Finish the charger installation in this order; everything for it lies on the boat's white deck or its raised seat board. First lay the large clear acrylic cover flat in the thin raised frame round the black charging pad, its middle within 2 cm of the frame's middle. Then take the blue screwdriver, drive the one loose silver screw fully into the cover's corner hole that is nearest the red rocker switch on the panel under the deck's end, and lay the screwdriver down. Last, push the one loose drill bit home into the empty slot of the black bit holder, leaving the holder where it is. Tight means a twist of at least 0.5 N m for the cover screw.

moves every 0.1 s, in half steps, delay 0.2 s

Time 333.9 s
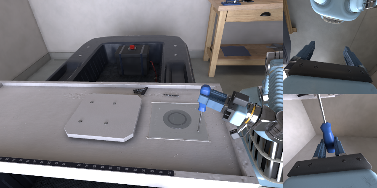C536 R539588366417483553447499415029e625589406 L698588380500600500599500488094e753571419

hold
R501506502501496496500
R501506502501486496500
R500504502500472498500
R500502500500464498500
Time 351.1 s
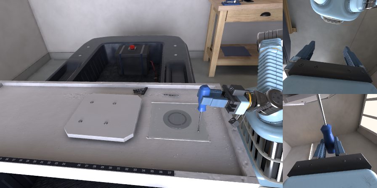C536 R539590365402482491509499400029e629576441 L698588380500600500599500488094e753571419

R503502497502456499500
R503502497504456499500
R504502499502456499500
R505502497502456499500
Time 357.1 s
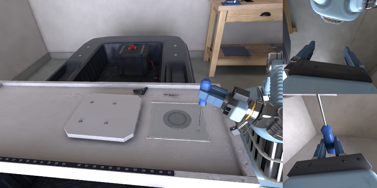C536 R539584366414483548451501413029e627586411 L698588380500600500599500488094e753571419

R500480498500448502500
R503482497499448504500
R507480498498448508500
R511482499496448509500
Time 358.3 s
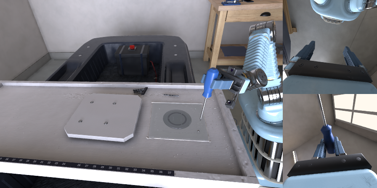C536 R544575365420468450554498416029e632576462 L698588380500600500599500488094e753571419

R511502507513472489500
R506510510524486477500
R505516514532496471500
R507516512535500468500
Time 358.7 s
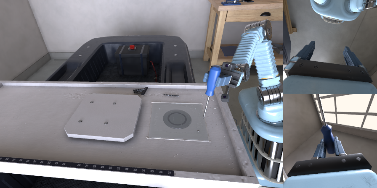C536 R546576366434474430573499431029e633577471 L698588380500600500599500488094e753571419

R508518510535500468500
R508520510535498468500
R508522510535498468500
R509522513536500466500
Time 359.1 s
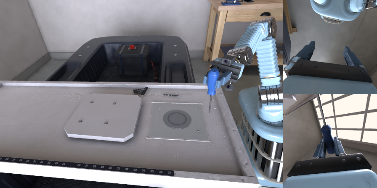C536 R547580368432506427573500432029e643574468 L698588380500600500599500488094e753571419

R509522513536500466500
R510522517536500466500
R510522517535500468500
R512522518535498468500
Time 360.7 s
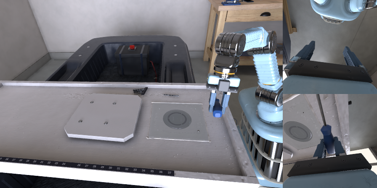C536 R559617371493597476598502479029e619581437 L698588380500600500599500488094e754571419

R506540501
R503528503
R501516502500500500500
hold
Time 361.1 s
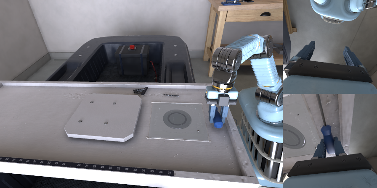C536 R560627371498598483599500487029e618582437 L698588380500600500599500488094e754571419

hold
hold
hold
R502500500
R502502500
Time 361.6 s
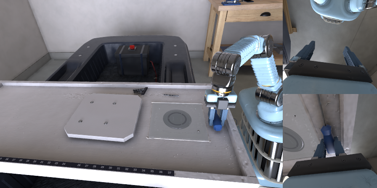C536 R560628371498598483599500487029e618582437 L698588380500600500599500488094e753571419

R501504502
R501504502
R501506502
R501496502
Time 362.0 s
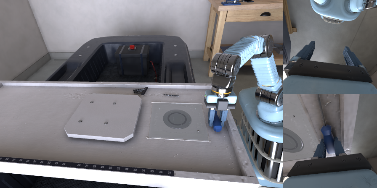C536 R560629371498598482599500487029e618582437 L698588380500600500599500488094e753571419

hold
hold
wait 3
R502496500500500500515
hold
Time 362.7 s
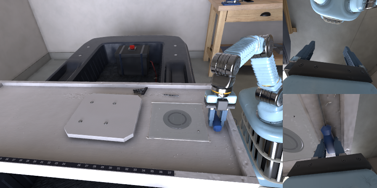C536 R560629371498598483599500487029e618582437 L698588380500600500599500488094e753571419

hold
hold
hold
hold
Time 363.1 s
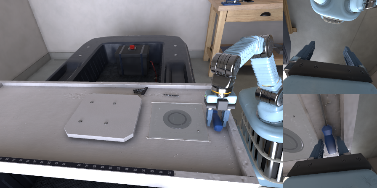C536 R560629371498598483599500487044e618582437 L698588380500600500599500488094e753571419

hold
hold
hold
hold
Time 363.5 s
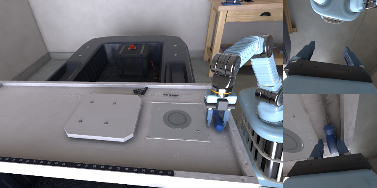C536 R560629371498598483599500487044e618582437 L698588380500600500599500488094e753571419

hold
hold
hold
hold
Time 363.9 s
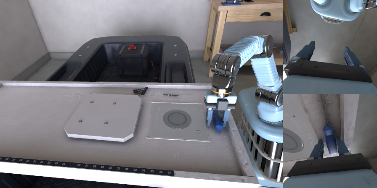C536 R560629371498598483599500487044e618582437 L698588380500600500599500488094e753571419

hold
hold
hold
hold
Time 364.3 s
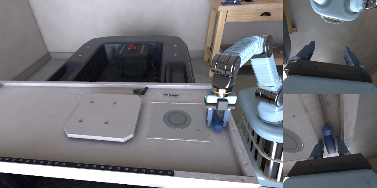C536 R560629371498598483599500487044e618582437 L698588380500600500599500488094e753571419

hold
hold
hold
hold
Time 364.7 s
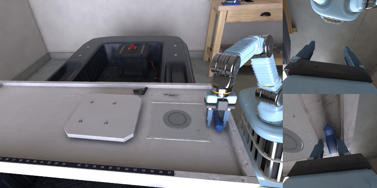C536 R560629371498598483599500487044e618582437 L698588380500600500599500488094e753571419

hold
hold
R501486502
R501474502
R501456502
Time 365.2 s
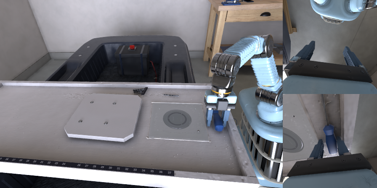C536 R560629371498598483599500487044e618582437 L698588380500600500599500488094e753571419

R497444505500502502497
R481446518497514505500
R463458534494526509497
R439476553491542512500
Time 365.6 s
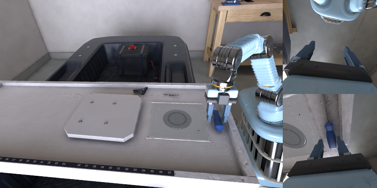C536 R559621372497598482599501485041e618583436 L698588380500600500599500488094e753571419

R421488567487552517496
R410494576487560519500
R412494579487560519496
R410494578487562519500
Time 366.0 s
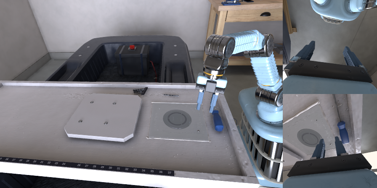C536 R545617383481596479589507455035e620581440 L698588380500600500599500488094e753571419

R409494582486562521497
R411494583488560522500
R411494583488562522496
R411494583486562521500
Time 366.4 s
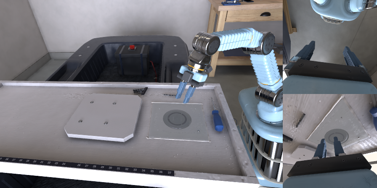C536 R527616399461590482561511422028e620580443 L698588380500600500599500488094e753571419

R410494585486562521496
R412494585489560520500
R413494583489560520497
R421498577489556520500
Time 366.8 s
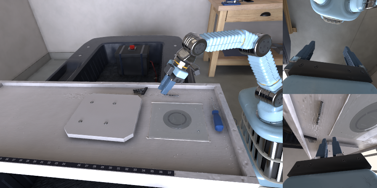C536 R508616416444583496521509403020e615584442 L698588380500600500599500488094e754571419

R431506569489550518500
R455518548493534513500
R475528527496518507500
R491526510499508504500
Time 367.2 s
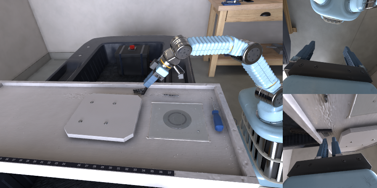C536 R493617430436576512483501401017e606590440 L698588380500600500599500488094e754571419

R500520502
R502508500
hold
hold
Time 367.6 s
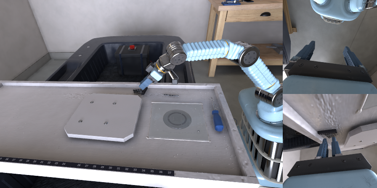C536 R490623432435574515478500403017e606590440 L698588380500600500599500488094e754571419

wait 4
R503500503
R503502503
R501502504
R501502504500502500500
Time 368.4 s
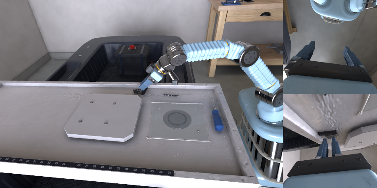C536 R490623432435574515478500403017e606590440 L698588380500600500599500488094e754571419

hold
hold
hold
R502498500
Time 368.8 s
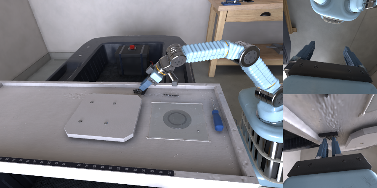C536 R490624433435574516477500403017e606590440 L698588380500600500599500488094e754571419

R502500500
R502504500
R501504502
R501504502
R501504502
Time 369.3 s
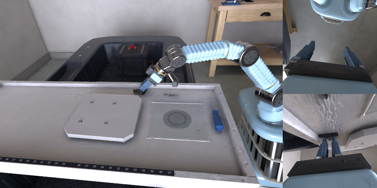C536 R490625433435575516477500403017e606590440 L698588380500600500599500488094e754571419

R501496502
hold
hold
hold
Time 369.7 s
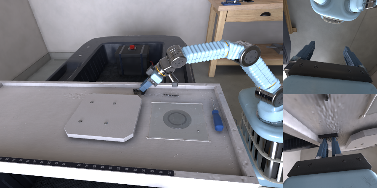C536 R490625433435574516477500403017e606590440 L698588380500600500599500488094e753571419

hold
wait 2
R502498500
R502500500
R502502500
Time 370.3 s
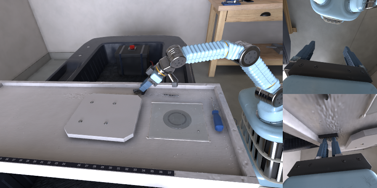C536 R490625433435574516477500403017e606590440 L698588380500600500599500488094e754571419

R504502499500502500500
R505502495500508500500
R508502492498514500500
R509502488498516500500
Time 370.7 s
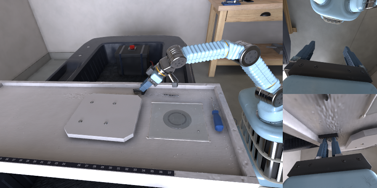C536 R491625433435574516476500403017e607590440 L698588380500600500599500488094e754571419

R511502488500518500500
R512502486500520500500
R512502486500520498500
R510502486499520498500
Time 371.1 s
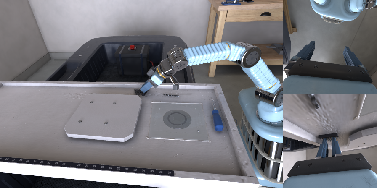C536 R492625430437574524465500406017e606591436 L698588380500600500599500488094e753571419

R510502486498520500500
R512502485500520500500
R512502486500520498500
R512502486499520498500
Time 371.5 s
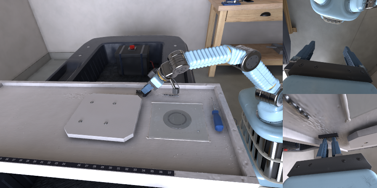C536 R494625428441574532452500412017e604594432 L698588380500600500599500488094e753571419

R512502486498518500500
R511502488500514500500
R508502492500510500500
hold
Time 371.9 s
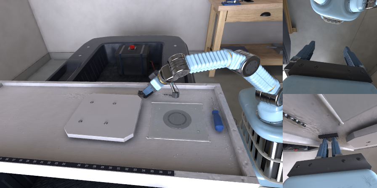C536 R496625425445574540441500419017e602597428 L698588380500600500599500488094e754571419

R503502497499502498500
hold
hold
R502492500500500500500
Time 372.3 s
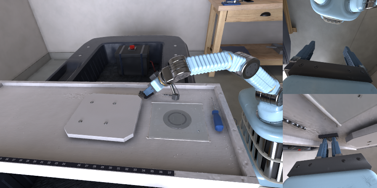C536 R497625424447574542438500421017e601598427 L698588380500600500599500488094e754571419

R502484500
R506472500500496500500
R514464502500492502500
R533466500500480502500
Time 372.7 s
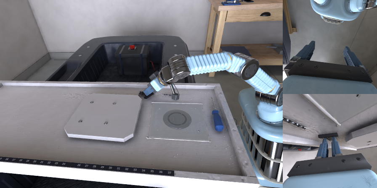C536 R497624424447574542438500421017e601598426 L698588380500600500599500488094e754571419

R551476501501468504497
R566490498501458504500
R571502497501454504500
R556516498501464502500
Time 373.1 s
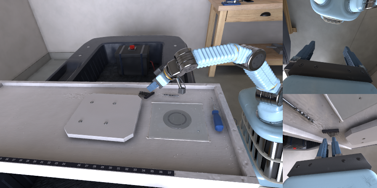C536 R504619424439572533452500412014e616583437 L698588380500600500599500488094e754571419

R539524500500476500500
R519524499
R508516502500496500500
R501508502500500500500
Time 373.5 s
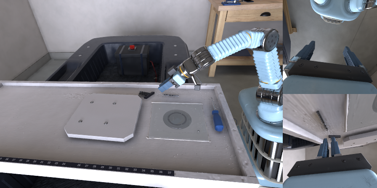C536 R514623424432571519473500404014e626577447 L698588380500600500599500488094e753571419

hold
hold
hold
hold
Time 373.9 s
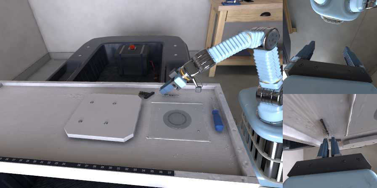C536 R514625424432571518474500404014e626577447 L698588380500600500599500488094e753571419

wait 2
R502500500500498500500
R502504500
R501506502500496500500
R501506502
hold
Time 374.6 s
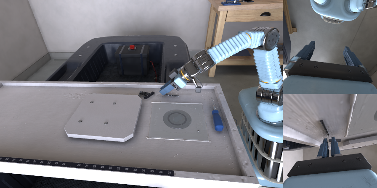C536 R514626424432571518475500403014e626577447 L698588380500600500599500488094e753571419

hold
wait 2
R502498500
R502502500
R502504500
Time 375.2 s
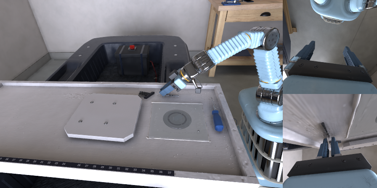C536 R514627424432571517476500403014e626577447 L698588380500600500599500488094e753571419

R502502500
R501502502
R501504502
R501496502
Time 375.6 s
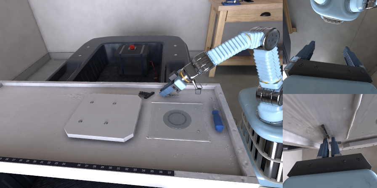C536 R514628424432571517476500403014e626577447 L698588380500600500599500488094e753571419

hold
hold
hold
hold
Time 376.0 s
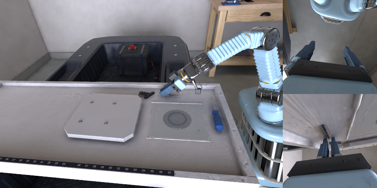C536 R514628424432571517476500403013e626577447 L698588380500600500599500488094e753571419

R502496500
R502496500500500500487
hold
hold
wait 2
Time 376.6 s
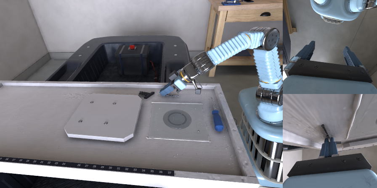C536 R514628424432571517476500403005e626577447 L698588380500600500599500488094e753571419

hold
R501490502
R501482502
R500470502
R495466503
R481470512500504502500
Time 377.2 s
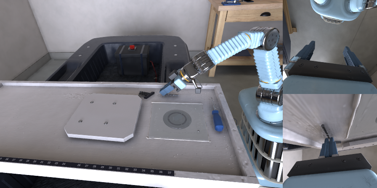C536 R514626424432571517476500403005e626577447 L698588380500600500599500488094e753571419

R465480518500506502500
R451490523500510500500
R444494525500510500500
R442496526500510502500
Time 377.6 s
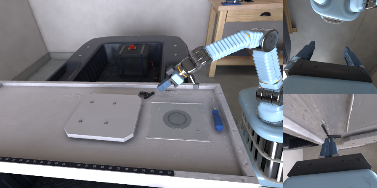C536 R508621426432571519473500404005e621580443 L698588380500600500599500488094e753571419

R441496528500512502500
R441496528500512502500
R441496528502510500500
R442496526502510500500
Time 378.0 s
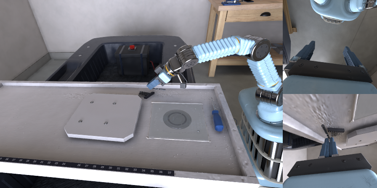C536 R496621431434571524465500406005e610587437 L698588380500600500599500488094e754571419

R444498525500510502500
R458504518500508502500
R474510514500506502500
R490512508
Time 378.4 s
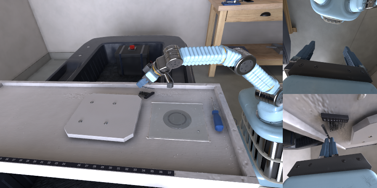C536 R484622436436571529459500409005e597601433 L698588380500600500599500488094e754571419

R499510504
hold
R502498500
hold
